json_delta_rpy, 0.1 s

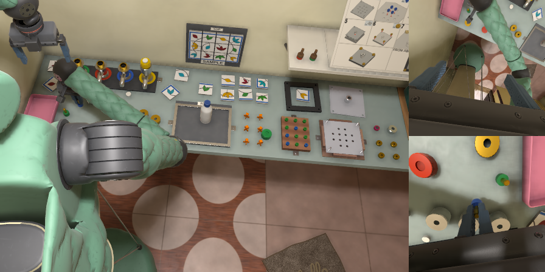R 618 -8 871, 1 0 -100, 17 98 0, 8. L 443 -36 1347, 0 0 -100, 0 -100 0, 110. Camera -303 -366 2200, 47 -10 -88, -11 -99 6

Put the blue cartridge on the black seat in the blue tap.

{"right": {"position": {"x": 9.3, "y": -11.6, "z": 14.4}, "grip": 0.00}}
